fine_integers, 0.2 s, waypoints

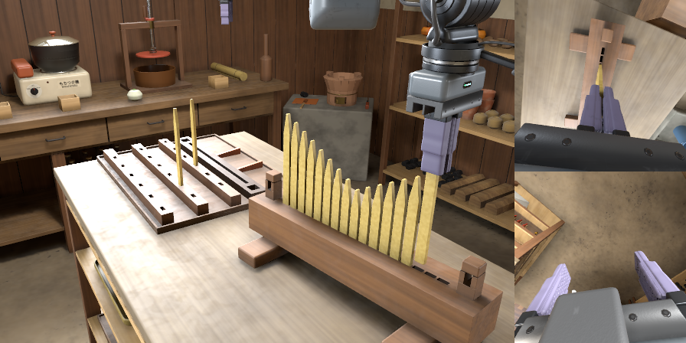R 397 -431 1193, 0 0 -100, 0 -100 0, 94. L -69 877 1137, 0 1 -100, 71 70 0, 6. Base. Camera 114 1488 1376, 8 -92 -39, -100 -9 -1
39659,-43078,119296,31416,-2,-1,9400,-6863,87745,113749,-12072,-28951,-56,598,0,0,0

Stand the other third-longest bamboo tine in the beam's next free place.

39659,-43073,119299,31419,-8,-2,9400,-6863,87745,113449,-11946,-29003,-55,0,-2,-5,-1
